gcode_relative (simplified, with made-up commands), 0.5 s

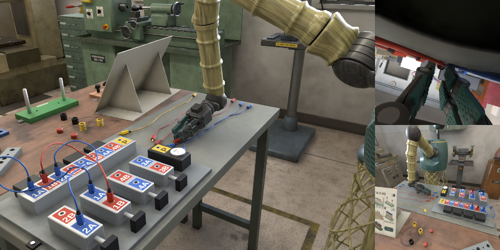R 402 -656 32, 95 19 -27, -19 98 0, 18. Camera 1036 171 548, -57 -71 -42, -77 63 -1

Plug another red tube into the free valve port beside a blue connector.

G91 G1 X2.4 Y-0.3 Z5.9 A-0.1 B0.3 C0.3 S0.0
